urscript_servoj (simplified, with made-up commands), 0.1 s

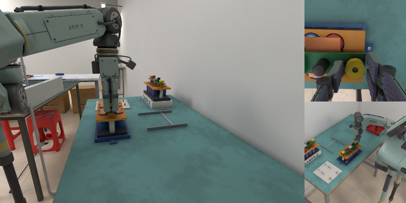R joints 81 107 -60 120 121 -105 -133, 563 -97 126, 0 0 -100, 2 -100 0, 34. Torso joints 517. Camera 550 -599 284, 29 91 -29, 96 -29 2
servoj([1.4113, 1.8744, -1.0525, 2.0882, 2.1064, -1.8407, -2.3275])
rq_move(182)
set_torso([0.517])

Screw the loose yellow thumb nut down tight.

servoj([1.3910, 1.8364, -1.0358, 2.0927, 2.0853, -1.8737, -2.7584])
rq_move(212)
set_torso([0.519])
